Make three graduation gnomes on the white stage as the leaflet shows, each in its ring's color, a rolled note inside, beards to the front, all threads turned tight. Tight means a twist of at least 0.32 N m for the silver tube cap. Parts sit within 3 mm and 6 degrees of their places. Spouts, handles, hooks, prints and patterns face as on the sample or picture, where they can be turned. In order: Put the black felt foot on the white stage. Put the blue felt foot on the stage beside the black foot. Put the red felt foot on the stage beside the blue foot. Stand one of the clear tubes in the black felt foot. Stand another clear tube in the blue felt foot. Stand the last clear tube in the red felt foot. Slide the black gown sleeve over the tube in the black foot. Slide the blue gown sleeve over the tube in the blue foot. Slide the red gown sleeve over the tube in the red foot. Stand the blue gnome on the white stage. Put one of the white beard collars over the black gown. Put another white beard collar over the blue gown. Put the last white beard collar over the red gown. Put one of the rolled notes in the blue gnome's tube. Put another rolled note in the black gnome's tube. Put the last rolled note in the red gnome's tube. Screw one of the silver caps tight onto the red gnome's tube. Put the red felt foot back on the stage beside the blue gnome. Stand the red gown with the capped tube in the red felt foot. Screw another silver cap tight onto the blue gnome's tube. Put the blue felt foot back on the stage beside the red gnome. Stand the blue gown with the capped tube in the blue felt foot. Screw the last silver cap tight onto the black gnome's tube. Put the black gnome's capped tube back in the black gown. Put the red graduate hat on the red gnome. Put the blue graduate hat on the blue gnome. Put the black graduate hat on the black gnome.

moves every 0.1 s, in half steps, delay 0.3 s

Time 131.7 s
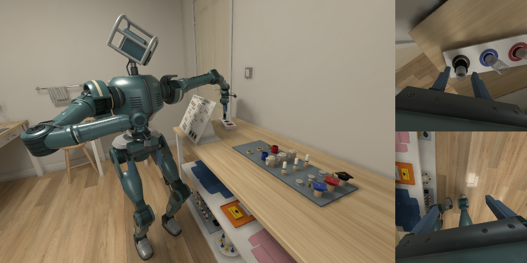C520 R444601405500600499427500432110e374554382 L560601637500600500464500407049e528522573

hold
hold
L500500500
B501500500
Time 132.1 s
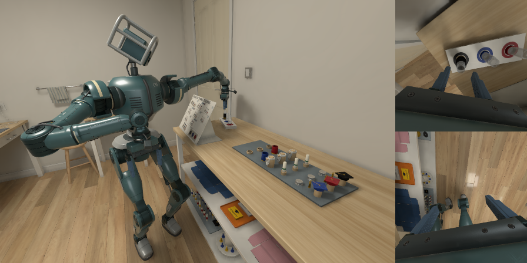C520 R444601405500600499427500432110e374554382 L559594637500600500464500407049e528519572

B508498499
B519495497
B526493496
B522494497
hold
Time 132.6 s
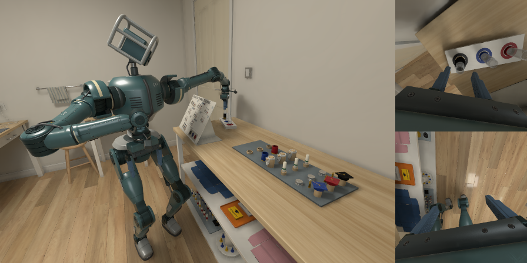C520 R445600404500600499427499432110e375554381 L561594635500600499464500407049e529519571

hold
hold
hold
hold
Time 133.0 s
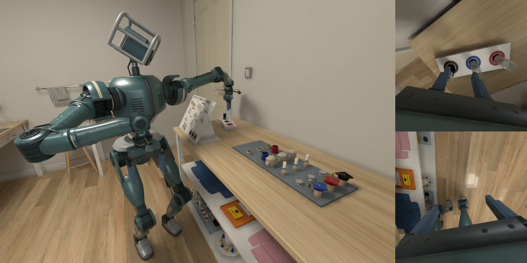C520 R448601396500600499426500432110e378554373 L565594626500600500463500407049e533519562

hold
L501480492
L503462476
L508460439
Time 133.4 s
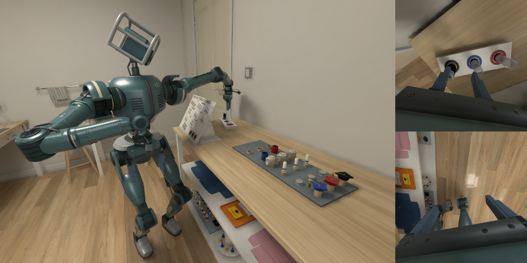C520 R447601397500600499426500432110e377554374 L565594627500600500463500407049e533519563

L509472404500502500500
L512488383
L513500375500504502500e506454396
L513506371500504502500e499460399
